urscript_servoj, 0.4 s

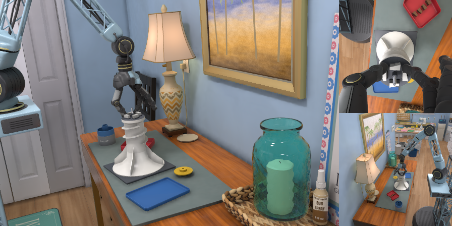R joints 40 20 22 127 -14 36 -10, 526 -198 1030, 0 0 -100, 100 5 0, 33, tips 0 -30 175, 30 107 171, 0 26 177, -30 104 171. Torso joints 562. Camera -22 -1596 1414, 45 85 -26, 87 -49 -8
servoj([0.6938, 0.3436, 0.3867, 2.2117, -0.2479, 0.6229, -0.1791])
rq_move(201)
set_thumb([0.000, -0.030, 0.175])
set_index([0.030, 0.107, 0.171])
set_middle([0.000, 0.026, 0.177])
set_ring([-0.030, 0.104, 0.171])
set_torso([0.562])

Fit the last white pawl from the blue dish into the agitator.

servoj([0.6979, 0.3353, 0.3904, 2.2105, -0.2421, 0.6312, -0.1848])
rq_move(200)
set_index([0.030, 0.123, 0.158])
set_middle([0.000, 0.028, 0.178])
set_ring([-0.030, 0.123, 0.158])
